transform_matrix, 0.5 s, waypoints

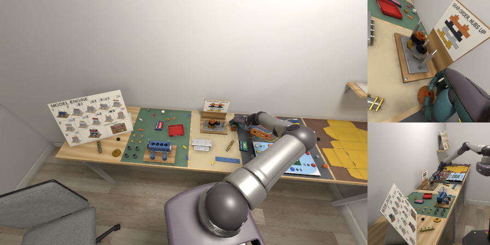R 537 -383 26, 2 2 -100, 90 43 2, 7, tips 18 31 107, 19 61 108, 6 45 63, -10 43 56, -22 42 51. Base. Camera 16 131 879, 61 -16 -78, -25 -97 0
matrix: -0.435 0.900 0.018 0.537 0.901 0.434 0.016 -0.383 0.007 0.023 -1.000 0.026; gripper: 0.007; thumb: 0.018 0.031 0.107; index: 0.019 0.061 0.108; middle: 0.006 0.045 0.063; ring: -0.010 0.043 0.056; little: -0.022 0.042 0.051
base: 0.000 0.000 0.000

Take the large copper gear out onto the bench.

matrix: -0.434 0.901 0.015 0.537 0.901 0.433 0.011 -0.383 0.003 0.019 -1.000 0.005; gripper: 0.009; thumb: 0.018 0.029 0.107; index: 0.018 0.063 0.108; middle: 0.006 0.045 0.062; ring: -0.011 0.043 0.056
